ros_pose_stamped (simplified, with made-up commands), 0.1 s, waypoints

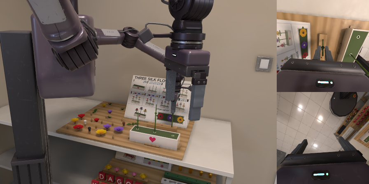R 290 -439 458, 0 0 -100, 0 100 0, 110. L 602 254 147, 0 0 -100, -58 -81 0, 14. Base. Camera 75 -857 622, 26 92 -29, 96 -26 3
right_pose: {position: {x: 0.2905, y: -0.4391, z: 0.4576}, orientation: {x: 0.001, y: -1.000, z: -0.001, w: 0.001}}
right_gripper: {position: 0.1100}
left_pose: {position: {x: 0.6024, y: 0.2538, z: 0.1467}, orientation: {x: -0.952, y: 0.305, z: 0.002, w: 0.001}}
left_gripper: {position: 0.0136}
base: {forward: 0.0000, left: 0.0000, turn_left: 0.000}

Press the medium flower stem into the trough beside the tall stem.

right_pose: {position: {x: 0.2904, y: -0.4397, z: 0.4574}, orientation: {x: 0.001, y: -1.000, z: 0.000, w: 0.000}}
left_pose: {position: {x: 0.6023, y: 0.2541, z: 0.1476}, orientation: {x: -0.953, y: 0.304, z: 0.000, w: -0.002}}
left_gripper: {position: 0.0001}
base: {forward: 0.0002, left: -0.0001, turn_left: -0.001}
